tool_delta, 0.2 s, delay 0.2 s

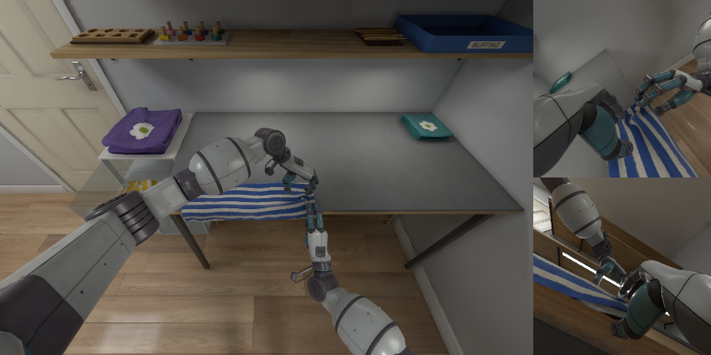R 164 699 426, -5 7 100, 0 -100 7, 60, tips 21 19 153, 29 99 155, 6 99 155. L 124 651 507, 0 100 -1, -100 0 1, 50, tips 21 -23 153, 30 -93 155, 6 -93 154. Base. Head 0 49. Camera 1492, 0 75 66, 100 0 0

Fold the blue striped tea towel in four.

R500504500500500500488t500504500i500491500m500492500 L500500500500500500501t500500500m500501500 B500500500 E500500
